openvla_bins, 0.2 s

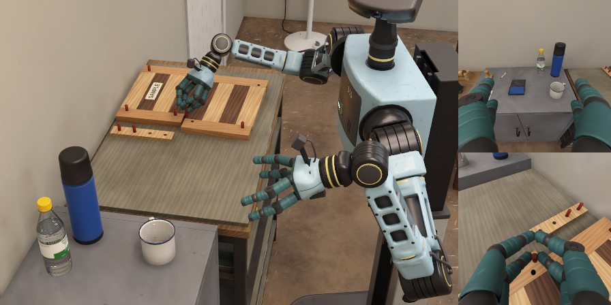R -139 -149 2042, -52 85 -6, -74 -41 54, 0, tips 19 -6 131, 19 7 130, -19 11 131, -19 -11 132. L 54 67 1263, -91 21 36, 19 -56 80, 112, tips 19 66 131, 19 -66 131, -19 -66 131, -19 66 131. Base. Camera 1222, -1 -80 -60

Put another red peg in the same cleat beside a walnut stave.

130 133 132 128 128 128 0 128 128 128 128 128 128 128 128 128 128 128 128 128 128 128 128 128 128 255 128 128 128 128 128 128 128 128 128 128 128 128 128 128 128
